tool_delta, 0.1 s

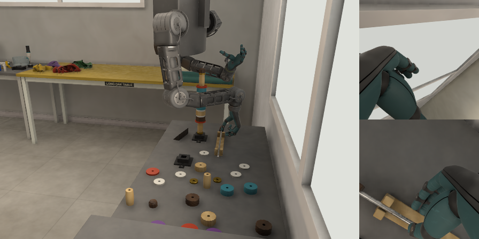R 258 632 1554, -63 77 12, 76 64 -13, 22, tips 15 28 124, 23 65 126, 6 65 125, -10 41 66. L 283 203 1671, -52 -63 -58, -85 29 44, 96, tips 15 12 123, 21 -106 124, 4 -106 125, -13 -107 122. Base. Camera 695, 0 34 94, 100 -1 0

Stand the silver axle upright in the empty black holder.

R499503505500500500501t500500500i500500500m500500500r500500500 L500500500 B500500500
